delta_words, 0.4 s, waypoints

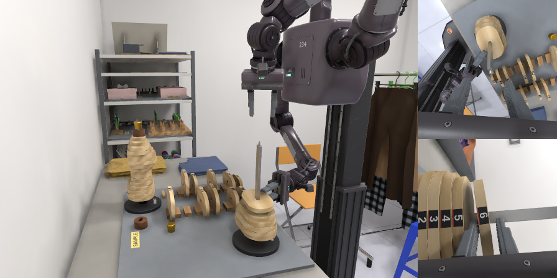R 188 405 888, -73 1 -69, -1 -100 0, 25. L 154 112 815, 7 97 23, -96 0 28, 49. Base. Camera 580, 0 23 97, 100 0 0

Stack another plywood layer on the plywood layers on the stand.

R right 28 down 7 away 40 tipaway 1 ccw 3 tipright 3 close 1 L right 0 tipaway 0 B500500500
